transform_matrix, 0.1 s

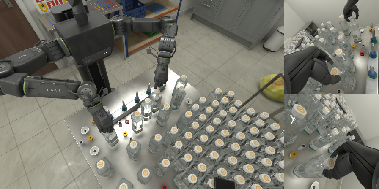R 552 -201 203, 1 -17 -98, 100 9 -1, 20, tips 13 16 105, 13 62 105, 5 36 62, -8 34 56, -18 32 50. L 524 121 249, -10 -10 -99, -75 67 0, 21, tips 13 -16 105, 13 -63 106, 5 -36 62, -8 -34 55, -18 -33 50. Base. Camera 831 -242 823, -43 38 -82, 64 77 3
right matrix: -0.092 0.996 0.011 0.552 0.980 0.093 -0.174 -0.201 -0.175 -0.005 -0.985 0.203; gripper: 0.020; thumb: 0.013 0.016 0.105; index: 0.013 0.062 0.105; middle: 0.005 0.036 0.062; ring: -0.008 0.034 0.056; little: -0.018 0.032 0.050
left matrix: -0.659 -0.746 -0.098 0.524 -0.739 0.666 -0.104 0.121 0.142 0.004 -0.990 0.249; gripper: 0.021; thumb: 0.013 -0.016 0.105; index: 0.013 -0.063 0.106; middle: 0.005 -0.036 0.062; ring: -0.008 -0.034 0.055; little: -0.018 -0.033 0.050
base: 0.000 0.000 0.000

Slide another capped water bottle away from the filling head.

right matrix: -0.092 0.996 0.011 0.552 0.980 0.093 -0.175 -0.202 -0.175 -0.005 -0.985 0.202; gripper: 0.014; thumb: 0.013 0.020 0.105; index: 0.013 0.057 0.105
left matrix: -0.658 -0.746 -0.098 0.524 -0.739 0.666 -0.103 0.121 0.142 0.005 -0.990 0.249; thumb: 0.012 -0.016 0.105; ring: -0.008 -0.034 0.054; little: -0.017 -0.033 0.049
